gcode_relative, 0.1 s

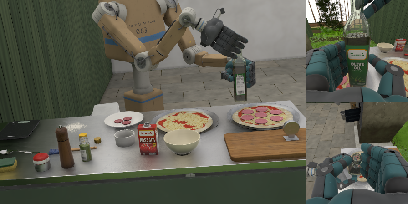R 714 4 341, 64 52 -57, 64 -77 1, 25, tips 0 -29 180, 43 22 184, 14 22 184, -14 22 184, -43 22 184. L 712 26 186, 66 -75 -4, -75 -66 -3, 55, tips 0 44 180, 43 -37 184, 14 -37 184, -14 -37 184, -43 -37 184. Camera 1755 -1454 741, -71 62 -34, 68 73 -10

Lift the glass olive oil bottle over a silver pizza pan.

T1 G91 G1 X-0.4 Y-0.2 Z0.4 A0.0 B0.0 C0.0 S50.8
T1 M100 (thumb) 0.0 -4.8 0.5
T1 M100 (index) 0.0 4.5 0.0
T1 M100 (middle) 0.0 4.5 0.0
T1 M100 (ring) 0.0 5.5 0.0
T1 M100 (little) 0.0 4.5 0.0
T2 G91 G1 X0.0 Y0.0 Z0.0 A0.0 B0.0 C0.0 S40.5
